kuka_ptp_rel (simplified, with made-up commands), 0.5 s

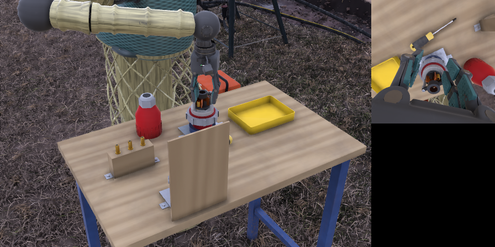R joints 105 51 75 112 -82 -83 106, 686 -206 195, -1 1 -100, -72 -69 0, 50. Torso joints 727. Base. Camera 1723 -943 913, -71 45 -54, 55 84 -2

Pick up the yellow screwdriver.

PTP_REL {A1 -4.90, A2 -5.40, A3 -3.15, A4 -5.81, A5 -3.89, A6 5.91, A7 35.87}
